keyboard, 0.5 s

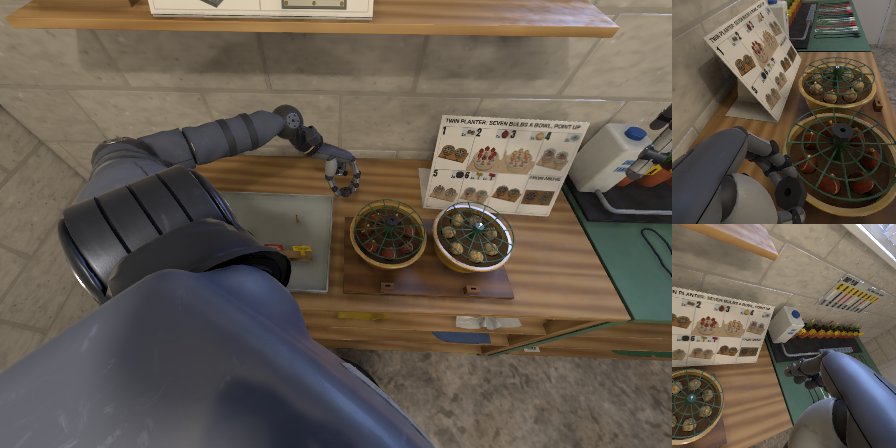R 384 222 257, 0 100 0, 73 0 69, 96, tips 15 -12 123, 21 106 124, 4 106 125, -13 107 122, -28 104 102. L 25 553 464, 18 87 -46, -89 -5 -46, 26, tips 15 -25 124, 25 -66 126, 6 -65 125, -11 -43 56, -22 -42 51. Base. Head 46 57. Camera 761, 0 84 54, 100 0 0

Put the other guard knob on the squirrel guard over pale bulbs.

L> d81 r7 w1 i1 q12 j3 x15
